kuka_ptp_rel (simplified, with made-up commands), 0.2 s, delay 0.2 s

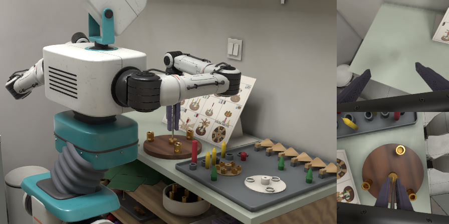R joints 88 6 -86 91 88 -94 -161, 409 41 88, 0 0 -100, -91 41 0, 15. L joints -19 63 47 133 -115 103 -142, 371 474 159, 47 17 -87, 34 -94 0, 128. Torso joints 309. Base. Camera -683 -1168 618, 64 72 -28, 75 -66 2

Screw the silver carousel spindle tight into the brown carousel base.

R: PTP_REL {A1 0.01, A2 0.00, A3 0.00, A4 0.03, A5 -0.01, A6 0.00, A7 -0.21}
R: GRIP(0.4)
